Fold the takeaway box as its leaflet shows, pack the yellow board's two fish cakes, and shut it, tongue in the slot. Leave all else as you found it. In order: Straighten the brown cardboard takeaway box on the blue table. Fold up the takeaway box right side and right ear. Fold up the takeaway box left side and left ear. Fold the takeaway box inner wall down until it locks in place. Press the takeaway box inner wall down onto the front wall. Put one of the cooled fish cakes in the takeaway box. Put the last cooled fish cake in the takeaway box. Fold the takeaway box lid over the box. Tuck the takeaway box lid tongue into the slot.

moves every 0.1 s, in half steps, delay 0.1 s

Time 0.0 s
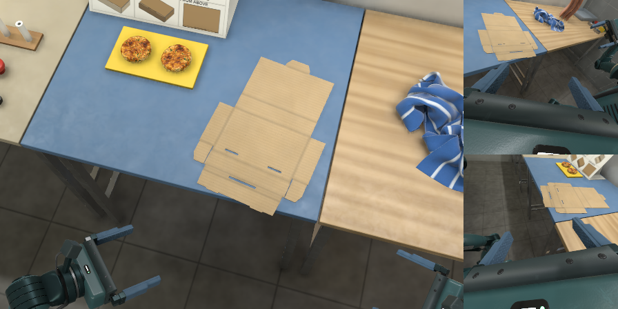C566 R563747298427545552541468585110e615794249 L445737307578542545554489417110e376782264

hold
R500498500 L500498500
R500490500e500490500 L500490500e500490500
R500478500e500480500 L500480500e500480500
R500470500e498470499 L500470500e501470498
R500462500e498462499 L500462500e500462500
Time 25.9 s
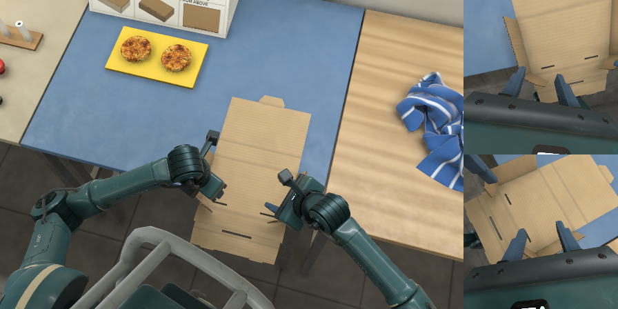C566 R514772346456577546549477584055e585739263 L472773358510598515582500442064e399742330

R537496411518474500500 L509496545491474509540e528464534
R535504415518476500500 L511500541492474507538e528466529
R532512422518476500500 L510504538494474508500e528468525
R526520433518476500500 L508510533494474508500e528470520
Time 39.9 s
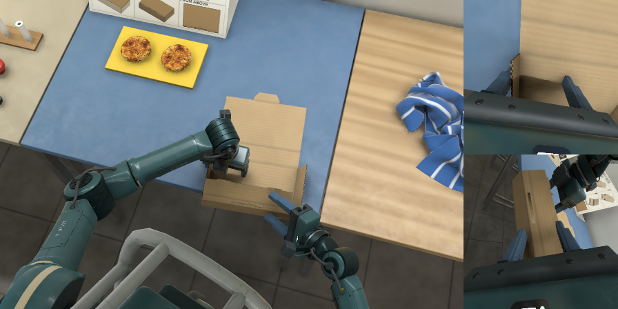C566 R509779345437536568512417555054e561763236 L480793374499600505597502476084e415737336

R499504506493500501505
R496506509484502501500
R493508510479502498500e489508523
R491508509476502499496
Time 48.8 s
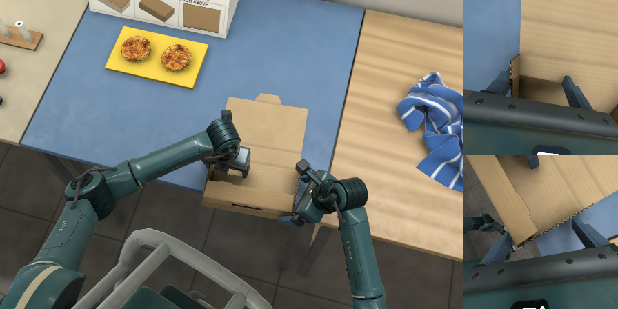C566 R522786351454587520548506587109e558759270 L480793374499600505597502476084e416737336

R499486506475500515500e489486541
R499488511479500512500e491484540
R500492518482500509500
R501498521
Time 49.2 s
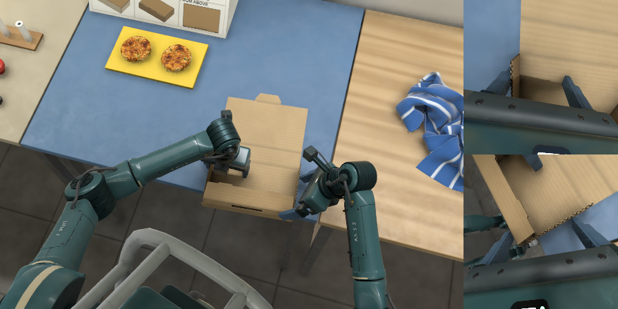C566 R523783353445584504547527584109e556755279 L480793374499600505597502476084e416738336

R502504519503500499500
R502508514509500495500
R501510512512500493500
R500512509515500492500
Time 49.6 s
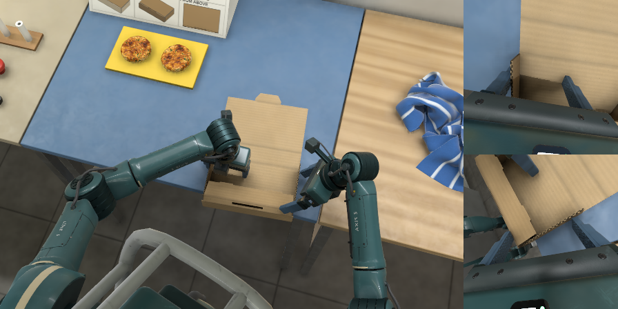C566 R523783356447584507547522585109e556755280 L480793374499600505597502476084e416738336

R500514504512500493500
R499514502507500495500
R500514500
R498510495492498503500
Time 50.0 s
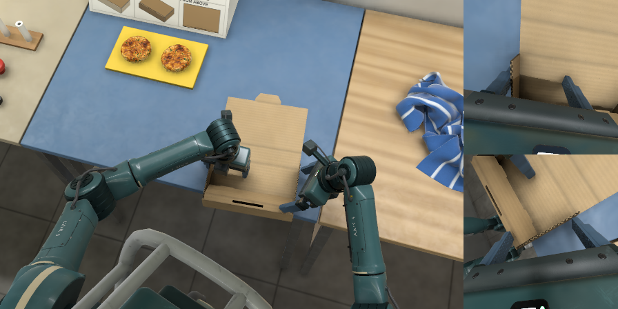C566 R523783357449585512548516586108e557755278 L480793374499600505597502476084e416738336

R497506487486498506500
R497506483497500501500
R495510478512500495500
R496516485521500488500
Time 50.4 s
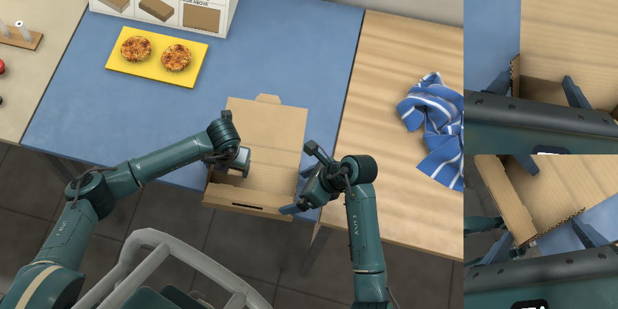C566 R522784353448585508547521586109e557757275 L480793374499600505597502476084e416738336

R499518497524500487500e499520462
R498514504515500492500
R498510504
hold
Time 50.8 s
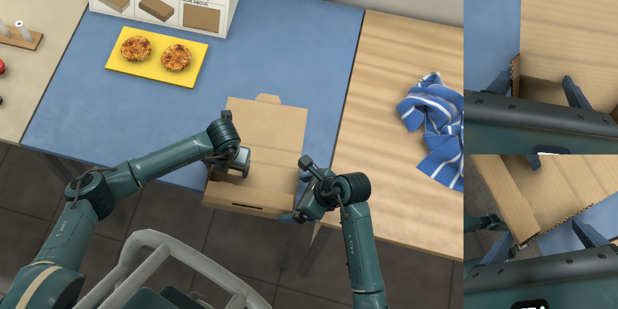C566 R522786352454586519548506588109e557759270 L480793374499600505597502476084e416738336

hold
R501502503509504495500
R503500504517510493500
R504496502523514489500
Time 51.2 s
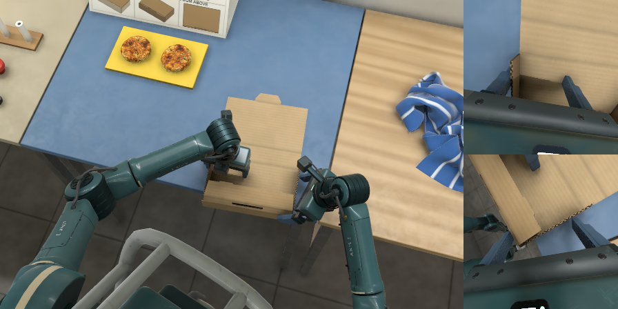C566 R522786352456587524550501587109e558760267 L480793374499600505597502476084e416738336

R504492500527516486500
R503490499528514485500
R500490500528508485500
R496490503525504485500
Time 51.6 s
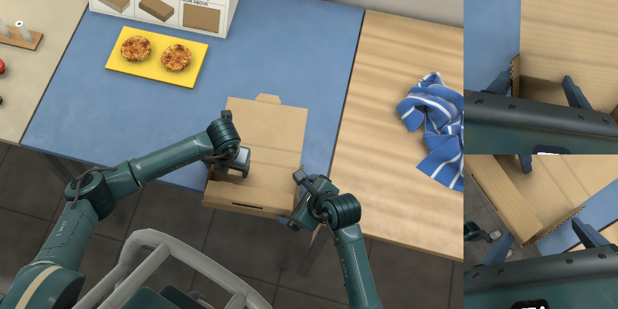C566 R523783351468584545557479580108e558763258 L480793374499600505597502476084e416738336

R496492503519502489500
R498496504512500495500
hold
hold
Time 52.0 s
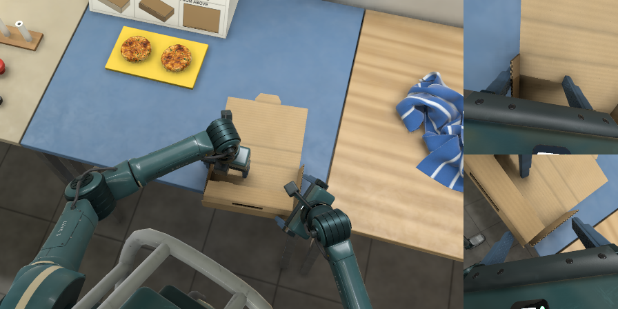C566 R523782351474580554555466576109e559763254 L480793374499600505597502476084e416738336

R495498502511494496500e494504486
R487496500522488491489
R474496498527478491500
R469498496530472493477
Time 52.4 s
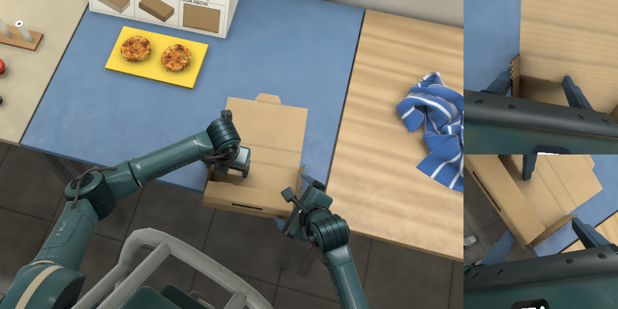C566 R520781350474575561548455576101e559764250 L480793374499600505597502476084e416737336

R465498494531468495500
R464500491530466497478
R467500490521468502500
R470500490513470504474
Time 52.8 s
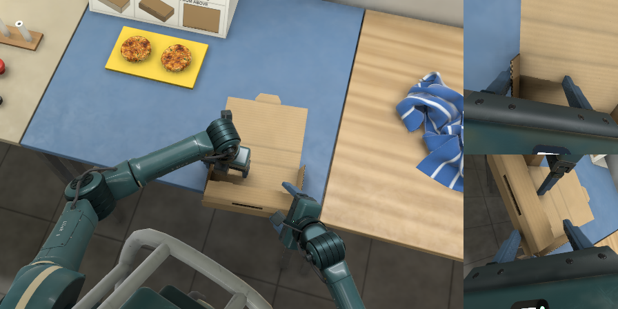C566 R512780347458561567525437573067e564761243 L480793374499600505597502476084e416737336

R473500491511470505500
R478502491511472505477
R485502495505482504500
R494506499496494503496
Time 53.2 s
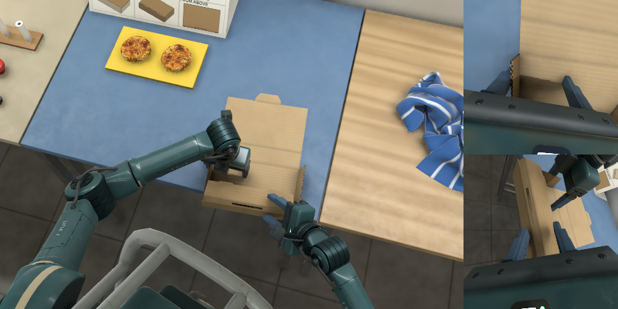C566 R507780345444555562514432572036e570758244 L480793374499600505597502476084e416737336

R496510505487502498500
R496516507479506497500
R496518509476506495500
R494520508474506494497
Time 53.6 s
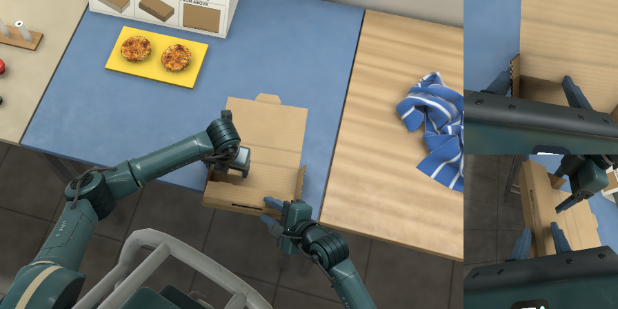C566 R506782345446562557514440579037e568759248 L480793374499600505597502476084e416737336

R494520508467508495509
R494520508458508495500
R494518508453506495500
R494520508453504495497
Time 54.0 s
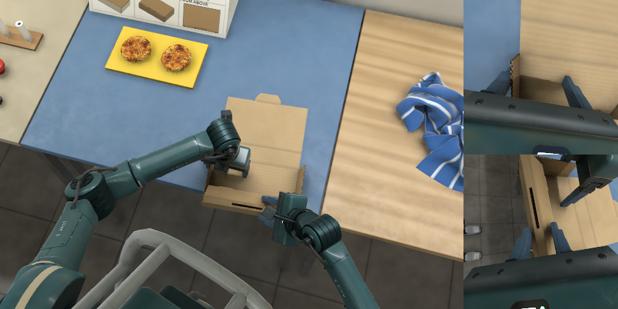C566 R505785346451577541517462591036e565758261 L480793374499600505597502476084e416737336

R495520506458502495500
R495520506462502495497
R496520507466502497500e471494550
R496518507468502498500
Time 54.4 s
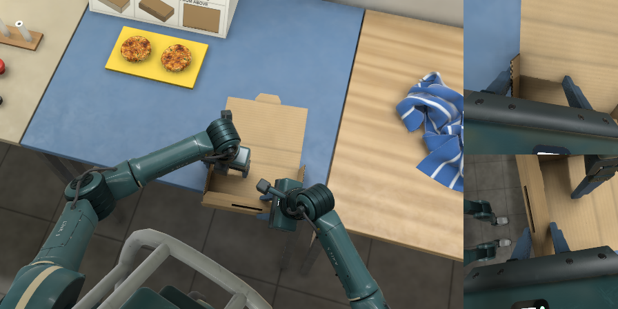C566 R504787347454588516517492598034e560756274 L480793374499600505597502476084e416738336

R497514505479500498500
hold
hold
hold
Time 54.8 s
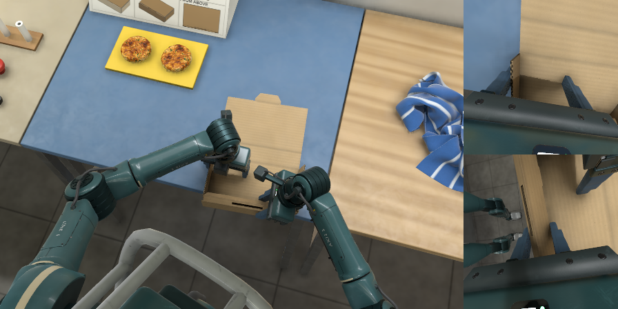C566 R504789347455589505517504598034e558755278 L480793374499600505597502476084e416738336

R501502507505502498506
R505500512512502499519 L492524498
R515496519516506499500 L494524504
R529494523517512497523 L495524511
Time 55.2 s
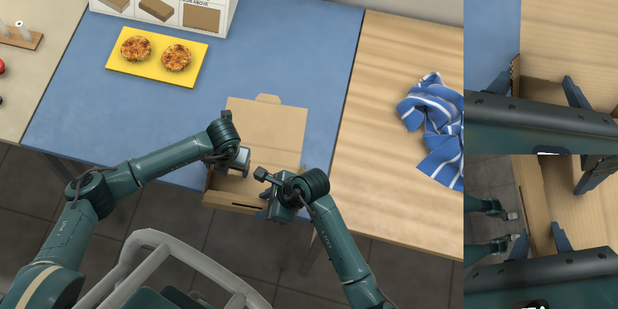C566 R505788349456589513519496598053e559755276 L480793374499600504597502475084e416737336

R535492528517514497500 L495524520
R534490530517514497520 L496524527
R534490530517514497500 L497524530
R532488529518512495520 L494524530
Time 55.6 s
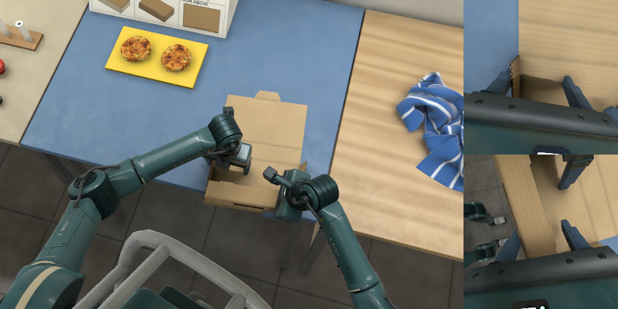C566 R511786354460587527528484594082e563755272 L481793377499600504597502475085e419736337

R535486528516512495500 L495524529
R533486523515514496513 L495524524
R534494512510524498500 L494524522
R533500501504534502500e497514470 L492524516
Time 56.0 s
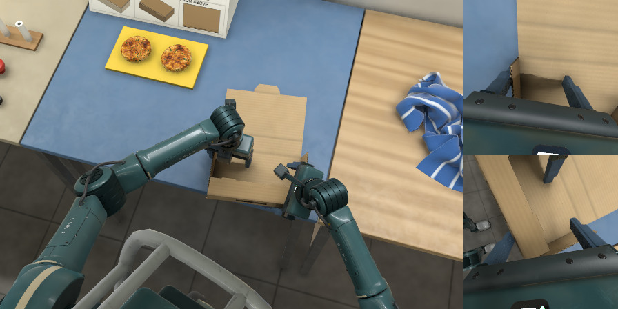C566 R519783358467585542538471588105e565755268 L482793382499600503597502475085e423734337

R533502496503536504500
R530502493500536504503
R524508492490538511500 L491524505
R516514495481534520500
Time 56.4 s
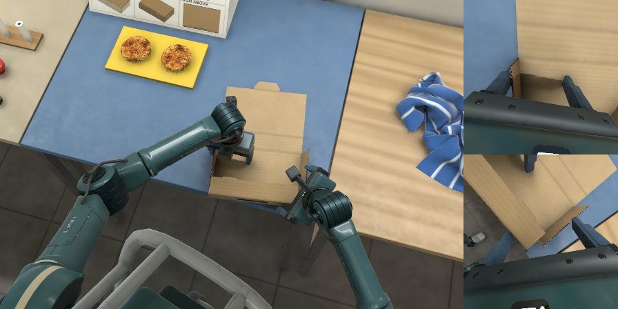C566 R526783356477584550565475572108e564758262 L483793383499600504597502475085e423733338

R512518499475522523500
R507518504476510522500
R504512506487504514500
hold
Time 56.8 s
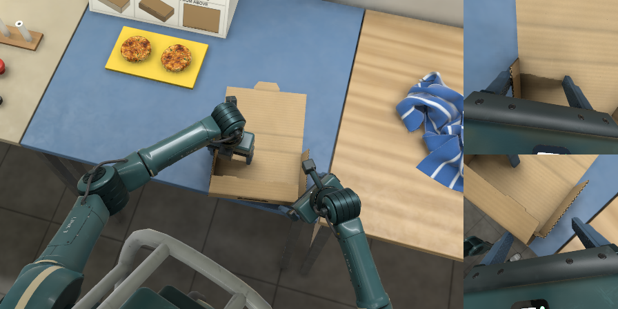C566 R527786356470587540575495566108e563758264 L483793383499600504597502475085e423733337

hold
R498502508500492500500
R498502513499482502500
R498502517497476501500
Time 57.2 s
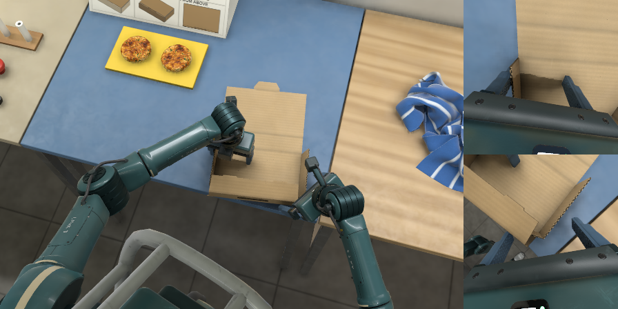C566 R527786356467586538571496570108e563757266 L483793383499600504597502475085e423733337

R499502520497472501500
R497502519497470501500e497486534
R497502519497470501500e494486535
R498502517497472501500
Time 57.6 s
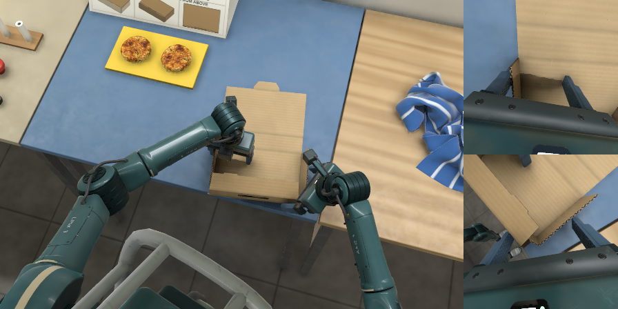C566 R526786360458587527552499585108e563754274 L483793383499600504597502475085e423733338

R499500515496476503500
R500498509485486508500
R501494503474496512500
R501490503470500512500
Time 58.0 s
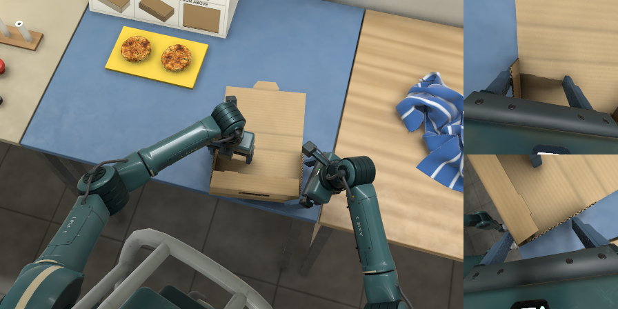C566 R526786361452586515542508590108e562750281 L483793383499600504597502475085e423733338

R503488508471500513500
R503492513480500510500
R503496517488500505500
R502502519498500499500
